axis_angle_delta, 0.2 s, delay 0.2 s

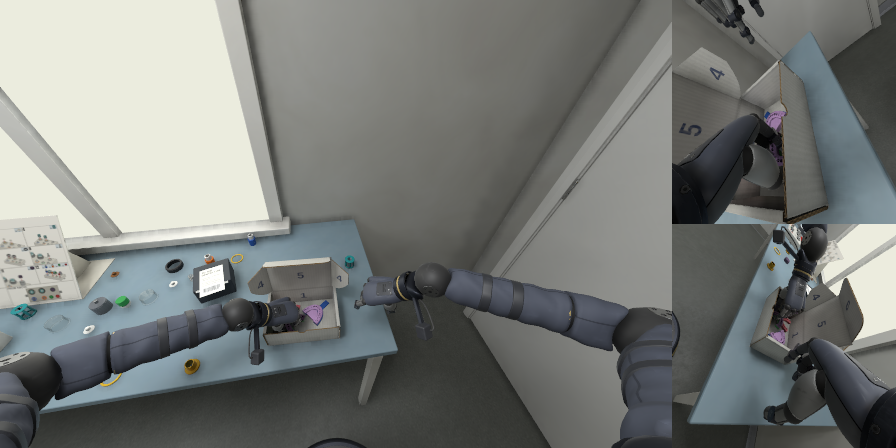R 449 -148 129, 20 -5 -98, 25 97 0, 51, tips 15 2 124, 15 92 126, 6 43 74, -10 40 66, -21 39 60. L 475 103 25, 17 6 -98, -34 94 0, 7, tips 15 -30 124, 16 -59 125, 7 -45 63, -10 -43 56, -22 -41 51. Base. Camera 133 -9 721, 76 -8 -65, -10 -99 0

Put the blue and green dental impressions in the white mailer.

right position: 0.1 0.0 0.0; rotation: -0.14 0.99 -0.03 0.1; thumb: 0.0 -0.1 0.0; index: 0.0 0.1 0.0; middle: 0.0 0.0 0.0; ring: 0.0 0.0 0.0; little: 0.0 0.0 0.0
left position: -0.1 0.1 -0.5; rotation: 0.59 0.80 -0.10 0.4; gripper: 1.1; thumb: 0.0 0.3 0.0; index: 0.0 -0.3 0.0; middle: 0.0 0.0 0.0; ring: 0.0 0.0 0.0; little: 0.0 0.0 0.0
base: 0.0 0.0 0.0
